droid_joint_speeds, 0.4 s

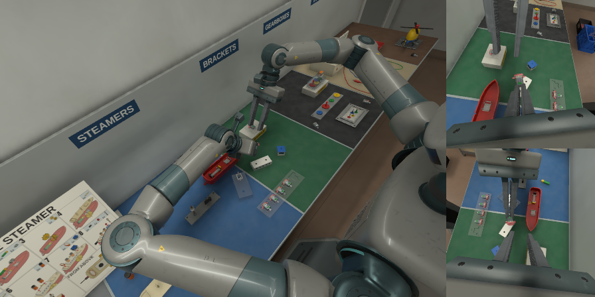R joints 99 41 -83 105 -70 80 -24, 576 -108 170, -1 39 -92, 100 1 -1, 36. L joints 96 34 -92 116 -80 53 9, 528 -32 114, 1 -59 -81, -95 -26 17, 5. Torso joints 570. Base. Camera 173 387 786, 51 -40 -76, -70 -70 -11

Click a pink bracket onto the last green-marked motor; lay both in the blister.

[0.23, -0.20, -0.16, -0.10, -0.06, 0.45, 0.09, 0.72, 0.42, -0.53, -0.20, 0.22, -0.03, 0.25, 1.93, 1.00, -0.001, 0.000, 0.000, 0.000]
